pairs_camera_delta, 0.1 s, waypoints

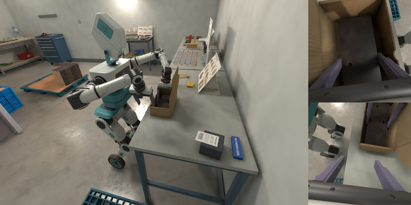R -53 7 932, 16 54 82, 96 10 -26, 89. L 89 2 1167, -6 97 23, -96 -12 27, 104. Base. Camera 699, -6 -82 -57

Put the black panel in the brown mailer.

R: position x=+0 y=+0 z=+0 rotation rx=+0.0 ry=+0.2 rz=+0.1 | L: position x=+0 y=+7 z=+5 rotation rx=-0.4 ry=+0.3 rz=-0.5 grip=-10 | base forward=+0 left=+0 turn_left=+0.0
